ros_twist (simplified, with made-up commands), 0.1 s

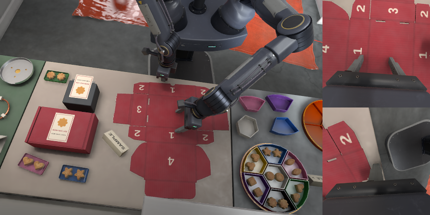R 345 -172 12, 1 0 -100, -96 27 -1, 0. L 549 -117 18, -3 -42 -91, -100 8 0, 75. Base. Camera 860 -251 811, -42 7 -90, 2 100 7

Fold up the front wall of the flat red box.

right_twist: {linear: {x: 0.035, y: -0.002, z: 0.002}, angular: {x: -0.01, y: 0.00, z: 0.05}}
right_gripper: {position: 0.001}
left_twist: {linear: {x: -0.004, y: 0.001, z: -0.038}, angular: {x: 0.00, y: 0.00, z: 0.00}}
left_gripper: {position: 0.075}
cmd_vel: {linear: {x: 0.000, y: 0.000}, angular: {z: 0.00}}
